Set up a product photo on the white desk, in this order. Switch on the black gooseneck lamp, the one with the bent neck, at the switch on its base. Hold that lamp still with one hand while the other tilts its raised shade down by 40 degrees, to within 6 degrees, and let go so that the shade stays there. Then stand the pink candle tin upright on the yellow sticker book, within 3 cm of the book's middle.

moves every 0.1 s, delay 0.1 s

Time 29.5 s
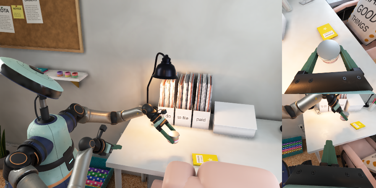C523 R470678505552552568580500440000e427681403 L550696544569561462452500412065e452692603

L548503479500487498500
L548506479500487497500
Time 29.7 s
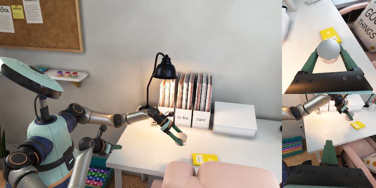C523 R470678505552552568580500440000e427681403 L560696540573561469461500408065e460692594

L548509479499488497500
L545512479499489498500
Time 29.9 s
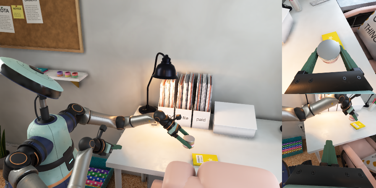C523 R470678505552552568580500440000e427682403 L570698536577560476470500405065e465691584

L541515480500491498500e518477457
L534517483500493498500e514475463
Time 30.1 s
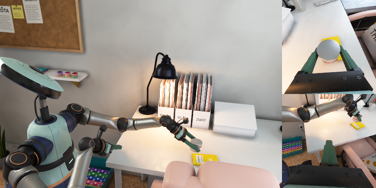C523 R470678505552552568580500440000e427682403 L580700531579559481477500403065e469688574

L526516489500495498500e510477468
L517516492
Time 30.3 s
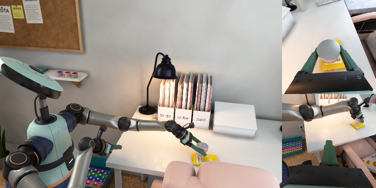C523 R470678505551552568580500440000e427681403 L587704528580558485482500402065e473682566

L511515494
L506512495500500500500
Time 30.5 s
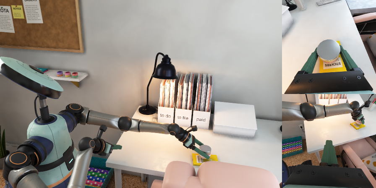C523 R470678505551552568580500440000e427681403 L590707527581557486483500402065e474678560

hold
hold
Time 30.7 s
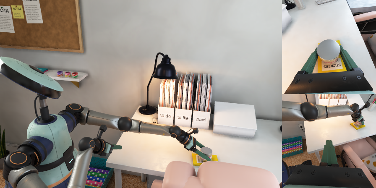C523 R470678505551552568580500440000e427681403 L591710526581557486483500401065e474676556

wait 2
L500501500
L500504500
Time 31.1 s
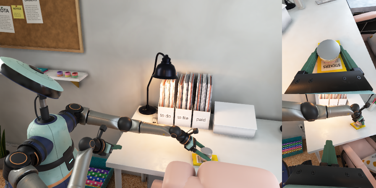C523 R470678505551552568580500440000e427681403 L591710526581557486483500401065e474676555

L500505500
L500506500
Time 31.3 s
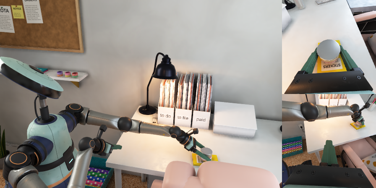C523 R470678505551552568580500440000e427681403 L591710526581557486483500401065e474676555

L500505499
L500505499
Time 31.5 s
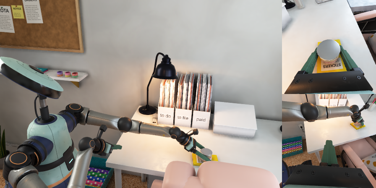C523 R470678505551552568580500440000e427681403 L591712526581557486483500401065e474676554

L500500500
hold
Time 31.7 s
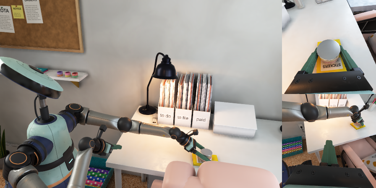C523 R470678505552552568580500440000e427681403 L591712526581557486483500402065e474676554

hold
hold
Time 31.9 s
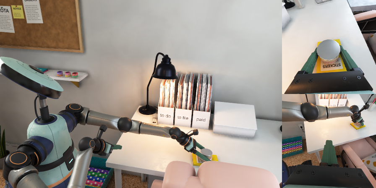C523 R470678505551552568580500440000e427682403 L591712526581557486483500401065e474676554

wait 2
L500500500500500500515
hold
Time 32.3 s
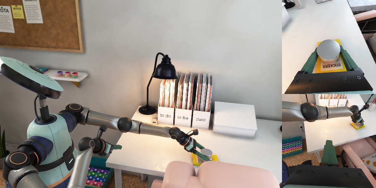C523 R470678505551552568580500440000e427681403 L591712526581557486483500401065e474676554

hold
hold
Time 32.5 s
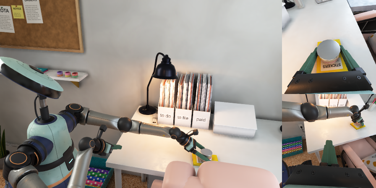C523 R470678505551552568580500440000e427681403 L591712526581557486483500401074e474676554

L497496501
L490489501
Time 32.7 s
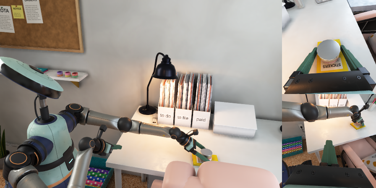C523 R470678505551552568580500440000e427681403 L591712526581557486483500401080e474677556

L483485503e497512536
L475478503
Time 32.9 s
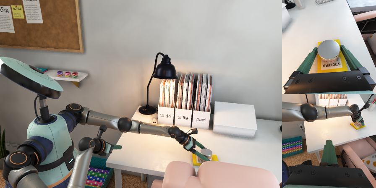C523 R470678505551552568580500440000e427681403 L589710526581557486483500401080e474679559

L468471504
L467467505
